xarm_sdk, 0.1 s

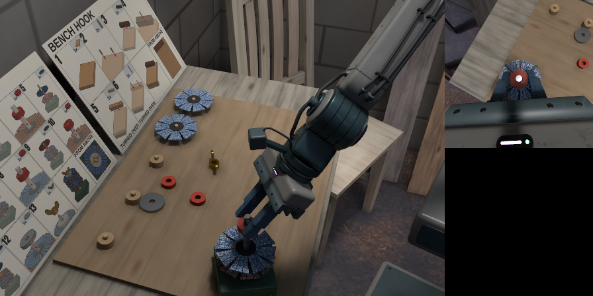R 384 491 160, 37 41 -83, 75 -66 1, 31. Base. Camera 118 955 767, 43 -63 -65, -82 -57 1
arm.set_servo_cartesian([383.8, 490.5, 160.3, 179.2, -33.7, 49.2])
arm.set_gripper_position(237)
base.move(0.0, 0.0, 0.0)

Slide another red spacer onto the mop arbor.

arm.set_servo_cartesian([383.3, 490.4, 135.3, 179.3, -33.7, 49.2])
arm.set_gripper_position(0)
